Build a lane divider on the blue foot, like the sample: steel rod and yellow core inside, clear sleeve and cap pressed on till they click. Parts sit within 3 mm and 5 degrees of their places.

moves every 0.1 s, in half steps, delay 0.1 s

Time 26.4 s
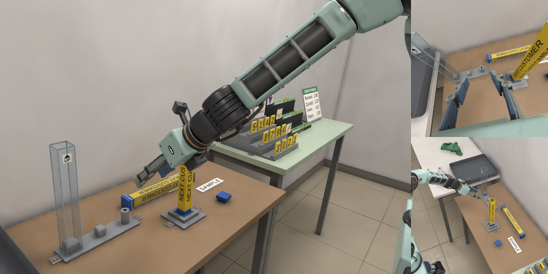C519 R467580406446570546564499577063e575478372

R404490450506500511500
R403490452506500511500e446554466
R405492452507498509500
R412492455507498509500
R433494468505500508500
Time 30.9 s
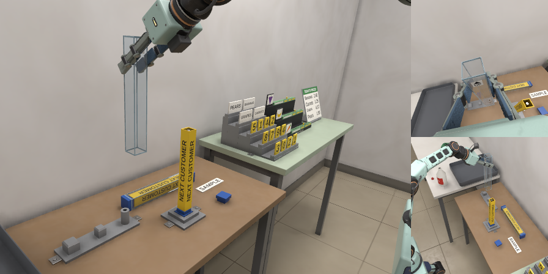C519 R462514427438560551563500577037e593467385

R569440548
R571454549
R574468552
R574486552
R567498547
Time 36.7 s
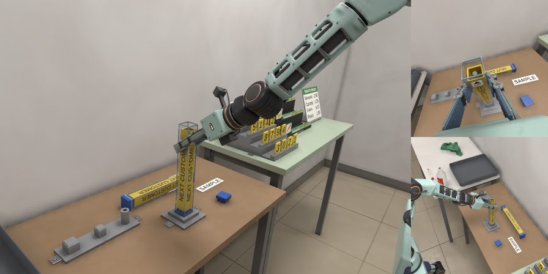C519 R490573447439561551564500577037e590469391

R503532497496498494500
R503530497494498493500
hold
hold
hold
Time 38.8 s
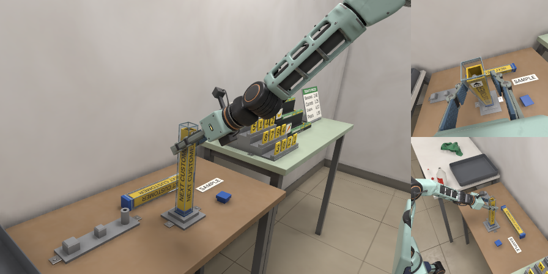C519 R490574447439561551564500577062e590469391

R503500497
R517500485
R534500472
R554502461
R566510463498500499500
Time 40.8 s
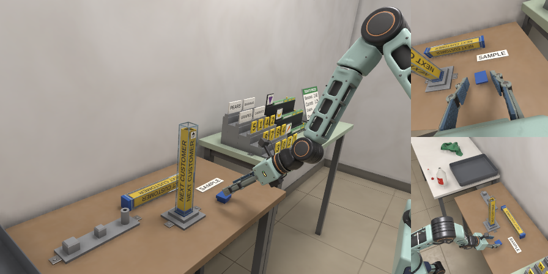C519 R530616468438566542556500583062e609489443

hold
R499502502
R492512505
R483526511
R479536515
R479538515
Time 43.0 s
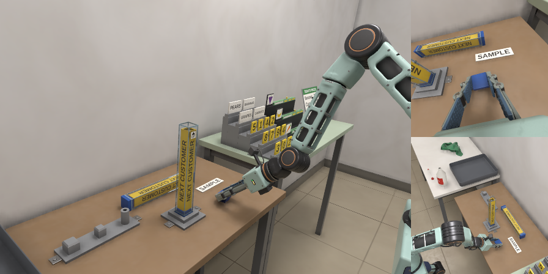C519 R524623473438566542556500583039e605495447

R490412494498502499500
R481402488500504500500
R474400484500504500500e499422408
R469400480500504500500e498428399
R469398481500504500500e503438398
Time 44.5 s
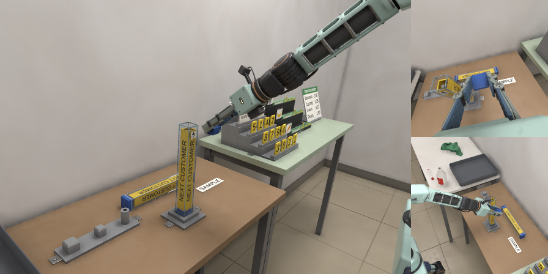C519 R509561463441566547562499579039e608462389

R491476495e512498502
R491474495
R492476493
R478468485500502500500
R457454473
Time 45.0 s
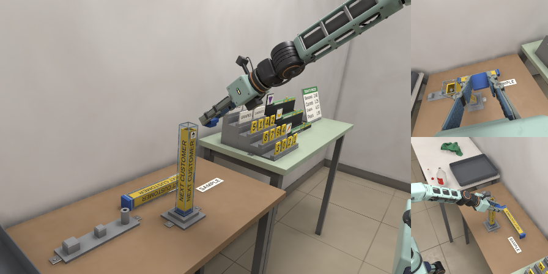C519 R506554461442566548563499578039e611462390

R439458459500502500500
R430476454
R433494457
R448502467
R470504482
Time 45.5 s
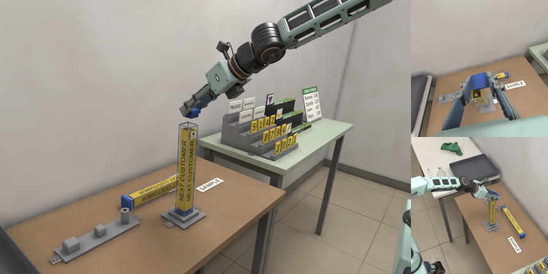C519 R490548450443566548564499577039e604464391

R488502493
hold
hold
R513500490
R524502483500502500500
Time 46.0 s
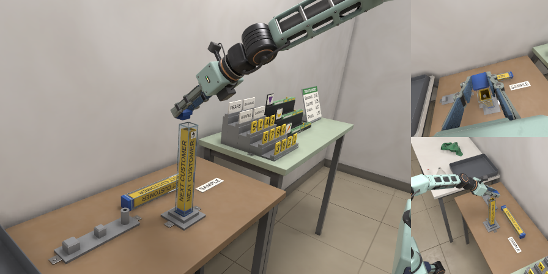C519 R487548449442566548564500577039e604464390

R524504482
R518508486
R511512494
R503512497
R498514499
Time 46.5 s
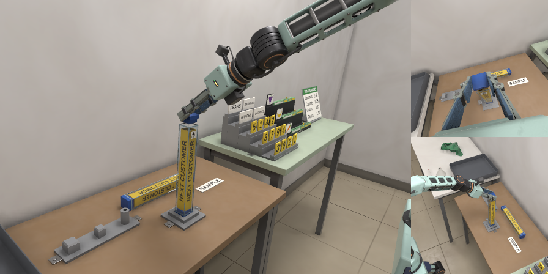C519 R492550445442566549564500577039e606463388

R500514500
R502514501
R502514501
R500512500498500499500
R500510500499500497500
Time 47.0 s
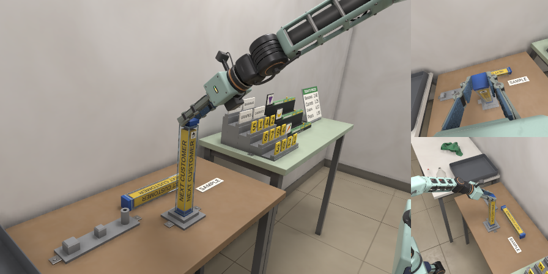C519 R492554445442566549564500577039e605463388

R500512500499500497500
R500516500497500497500
hold
hold
hold
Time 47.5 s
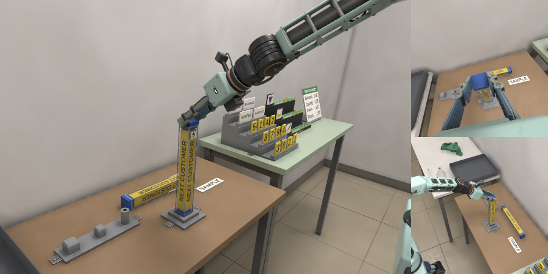C519 R492554445443566548564500577039e604463389

hold
R502520501
R502524501498500495500
R500530500
R500532500496502494500
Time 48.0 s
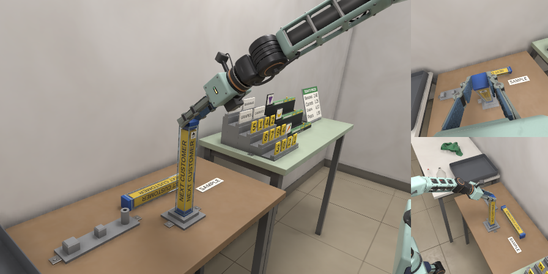C519 R492554445443566548564500577039e604463389

R503532499
hold
hold
hold
R502526501496500494500
R502522501
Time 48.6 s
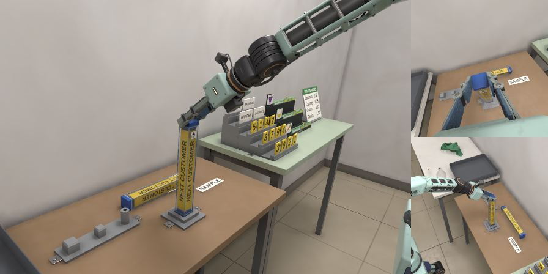C519 R492554445443566549564500576039e604463389

R500516500498500495500
R500510500499500497500
R500508500
R502504501
hold
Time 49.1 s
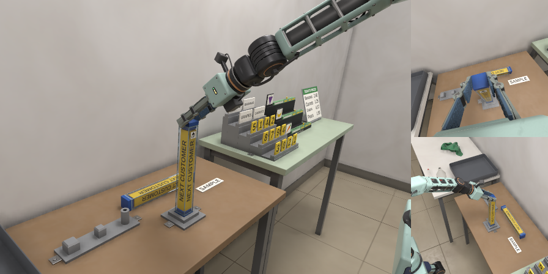C519 R492554445443566548564500577039e604463389

hold
hold
hold
R500504500501500498540
R500504500501500498540
R500502500500500500539
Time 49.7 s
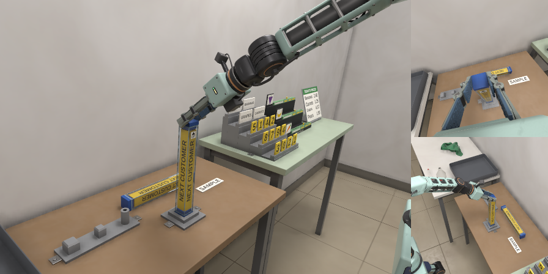C519 R492554445443566549564499577045e604463389

R500500500
hold
hold
R507500494
R522500483
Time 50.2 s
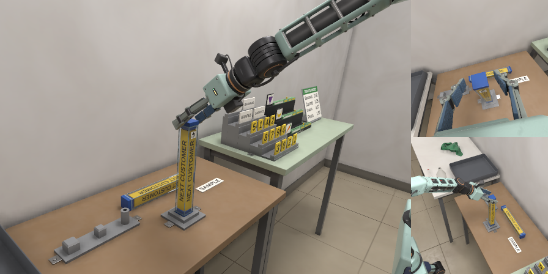C519 R492554445443566548564500577080e604463388

R534506468
R542518458
R539536455
R528554455
R520566459
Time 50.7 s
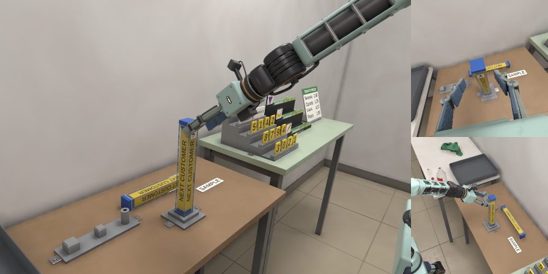C519 R501560435443566548564500577080e609462384

R518566460
R516554465
R512540475
R506524485
R502510494
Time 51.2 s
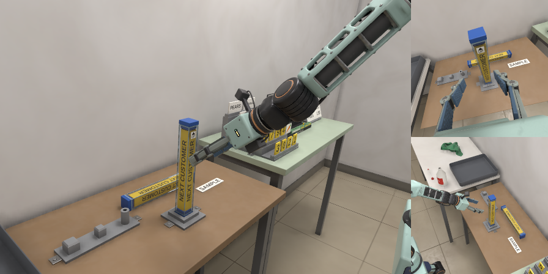C519 R505574426443566548564500577080e604463384

hold
hold
hold
R497508514498500499482
R494518526
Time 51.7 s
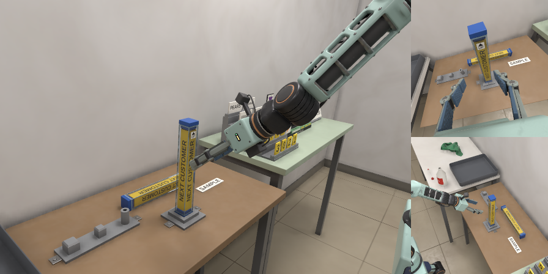C519 R505575427443566548564500577078e603463385

R493526536
R489526539
R491522533502498501500
R495516524
R498508512
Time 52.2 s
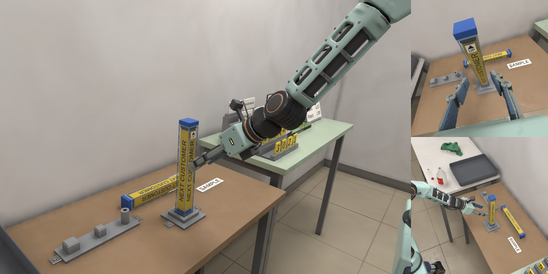C519 R503581436443566548564499577062e597466390

hold
hold
hold
hold
R484500513
R467500526
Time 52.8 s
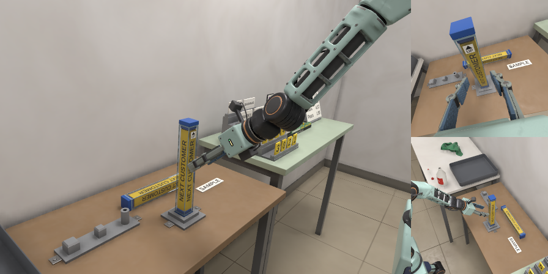C519 R501581437442566548564499577062e595467391

R457500535
R457500535
R460500532
R469500525499502502500
R482498512
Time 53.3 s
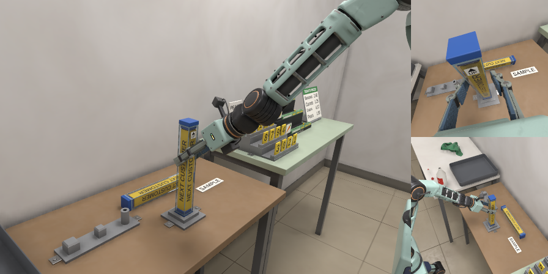C519 R491582446443566548564500577062e588471394

hold
hold
R500500500
R500500500500500500466
hold
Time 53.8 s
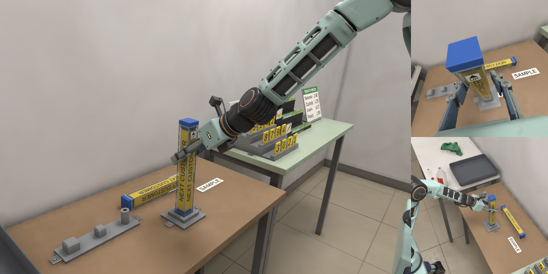C519 R490581446443566548564500576062e588471394

hold
hold
hold
hold
hold
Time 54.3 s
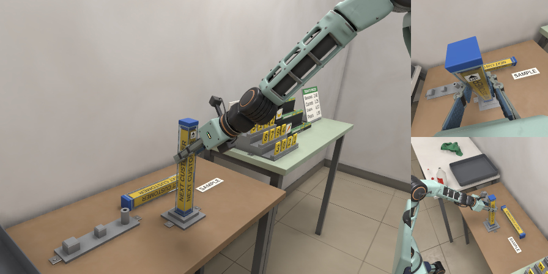C519 R490581446443566548564500576037e588471394

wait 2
R499500502
R501500503
R500500504497500501500
R500500504
R501500503
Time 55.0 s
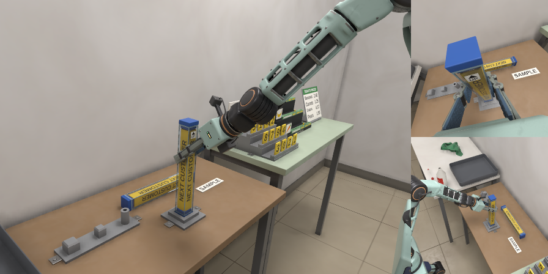C519 R490581447442567547564501577037e588471395

hold
R500500500
R499500497503500499500
hold
hold
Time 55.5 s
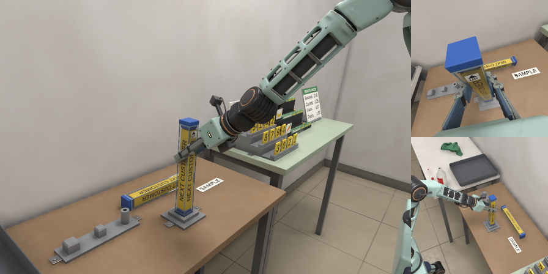C519 R490581446443566548564500577037e588471394

R500500500
hold
hold
hold
hold
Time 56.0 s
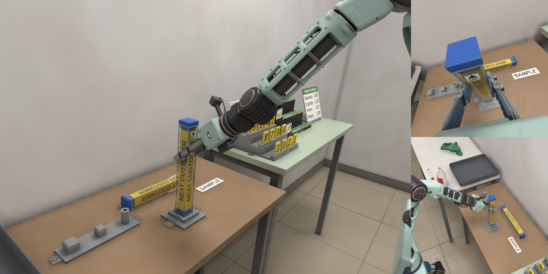C519 R490581446443566548564500576037e588471394

hold
hold
hold
hold
hold
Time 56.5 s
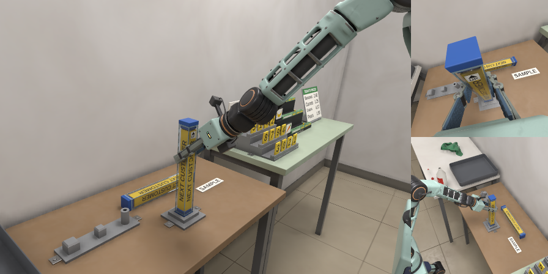C519 R490581446443566548564500577037e588471394

R499500502
hold
R500500504498500499500
hold
hold
R501500498502500501500
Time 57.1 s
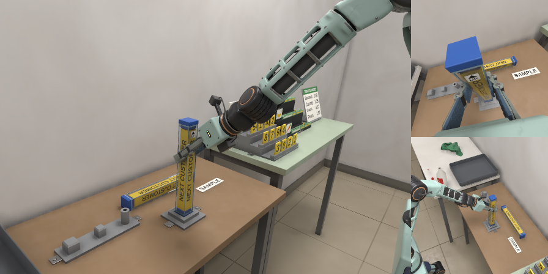C519 R490581447443567547564501577037e588471395

hold
R501500498
hold
hold
hold
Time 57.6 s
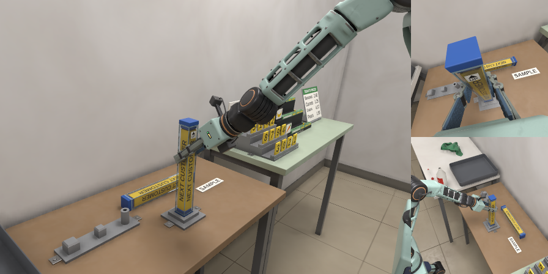C519 R490581446442566548564501577037e588471395

R501500498
hold
hold
R500500500500500500500
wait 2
R499500502
R499500504498500499500
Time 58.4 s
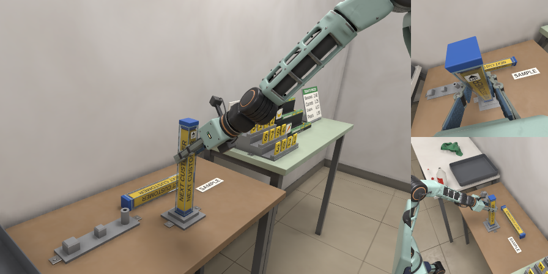C519 R490581446442566548564501577037e588471395

hold
R500500504
hold
hold
R500500500
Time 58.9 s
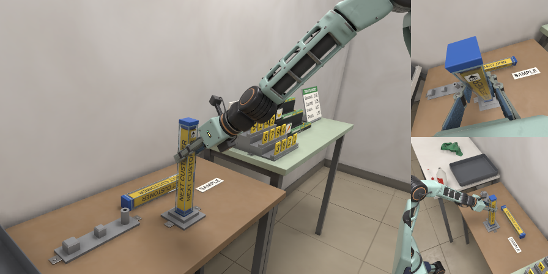C519 R490581447442567547564501577037e588471395

R499500497
R500500496503500499500
hold
R501500498
hold
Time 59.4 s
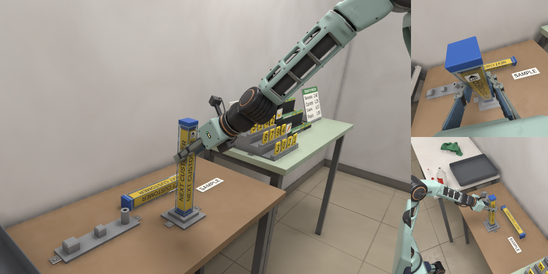C519 R490581446443566548564500576037e588471394

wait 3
R502500501
R501500503
R500500504497500501500
R500500504
R501500503
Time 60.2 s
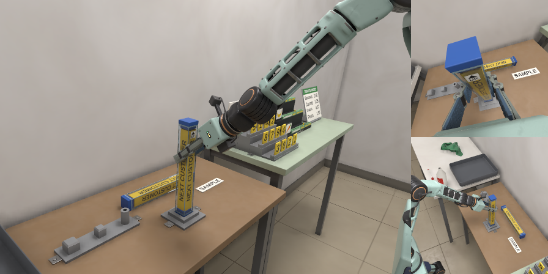C519 R490581447442567547564502576037e588471395

hold
R500500500
R499500497503500499500
R500500496
R501500496
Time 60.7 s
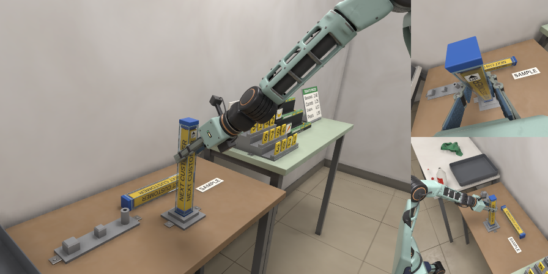C519 R490581447443566548564501576037e588471394

hold
hold
R501500498502500501500
hold
R500500500
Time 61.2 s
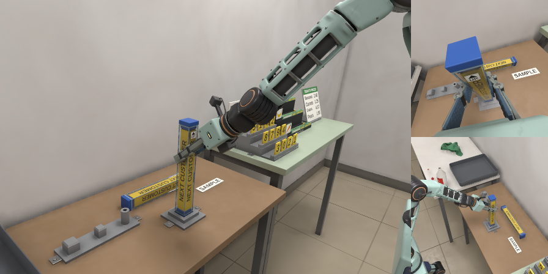C519 R490581446442566548564500577037e588471395

hold
hold
R499500502500500500500
R500500504498500499500
R502500507497500501500
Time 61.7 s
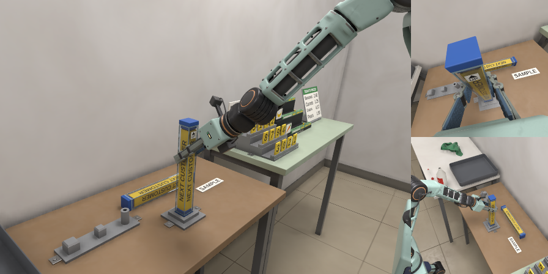C519 R490581447442566548564501577037e588471395

R502500505497500501500
hold
hold
R499500497
R499500497503500499500
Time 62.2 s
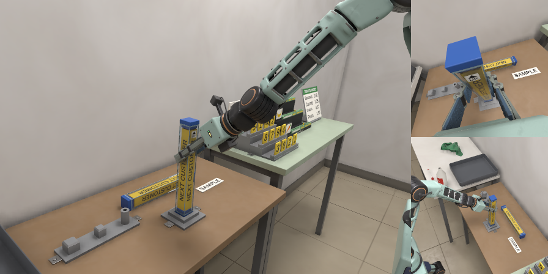C519 R491581447442567547564502576037e588471395

R498500495
R499500497503500499500
hold
R500500500
hold
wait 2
